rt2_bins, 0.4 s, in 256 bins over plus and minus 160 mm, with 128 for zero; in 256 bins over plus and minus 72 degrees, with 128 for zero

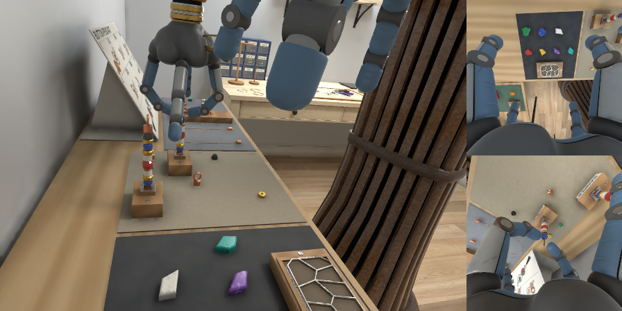R 690 -123 126, 0 0 -100, 87 -50 0, 23, tips 0 -21 163, 141 0 161, 0 21 163, -142 0 161. L 753 278 292, 11 -4 -99, 38 -92 8, 195, tips 0 110 179, 110 0 179, 0 -110 179, -110 0 179. Camera 952 411 319, -55 -72 -42, -82 56 12

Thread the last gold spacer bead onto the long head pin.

0 112 154 178 128 128 130 224 128 128 128 130 128 127 128 128 128 127 128 128 128 128 128 128 128 128 0 128 128 128 128 128 128 128 128 128 128 128 128
